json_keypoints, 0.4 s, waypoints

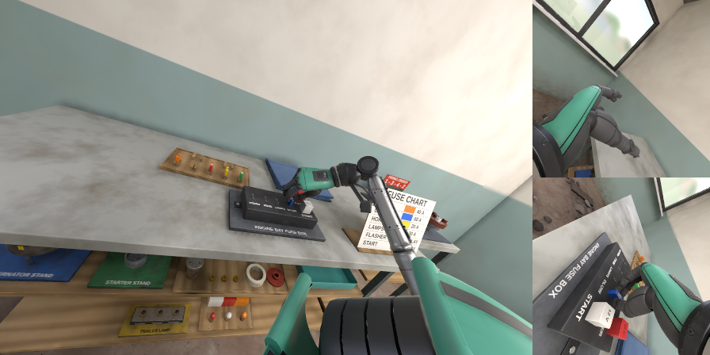R 337 -573 836, 36 -27 -90, 69 72 6, 8, tips 14 35 124, 23 58 125, 6 58 125, -10 43 56, -22 41 51. L 567 78 1000, 77 -64 -2, -63 -75 -20, 96, tips 15 12 123, 24 -105 124, 6 -106 125, -10 -40 66, -21 -39 60. Base. Head -59 14. Camera 236 -81 1094, 35 -84 -42, -79 -51 35
{"right": {"points": [294.2, -540.9, 943.1, 327.0, -583.0, 834.7, 346.7, -562.7, 836.5], "thumb": [14.4, 35.1, 123.9], "index": [22.6, 58.4, 125.3], "middle": [5.7, 58.5, 125.4], "ring": [-9.9, 43.0, 56.2], "little": [-21.8, 41.4, 50.8]}, "left": {"points": [474.9, 155.1, 1001.9, 530.5, 34.8, 988.1, 603.7, 121.9, 1011.1], "thumb": [15.1, 12.3, 123.0], "index": [23.9, -105.4, 124.4], "middle": [5.9, -106.2, 125.3], "ring": [-10.1, -40.3, 66.2], "little": [-21.3, -39.5, 59.7]}, "base": [0.0, 0.0, 0.000], "head": [-1.037, 0.241]}

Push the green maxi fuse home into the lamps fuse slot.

{"right": {"points": [326.7, -541.6, 983.8, 355.8, -587.9, 875.2, 382.7, -560.4, 877.5], "thumb": [14.3, 30.5, 124.0], "index": [23.6, 62.9, 125.6], "middle": [5.7, 63.0, 125.5], "ring": [-9.9, 40.4, 63.1], "little": [-20.9, 38.8, 56.3]}, "left": {"points": [474.7, 155.6, 1001.7, 530.3, 35.3, 988.0, 603.4, 122.4, 1010.9], "thumb": [15.0, 12.0, 123.1], "index": [23.1, -105.7, 124.2], "ring": [-10.5, -40.8, 66.3], "little": [-21.5, -38.8, 60.3]}, "base": [0.1, 0.0, 0.000]}
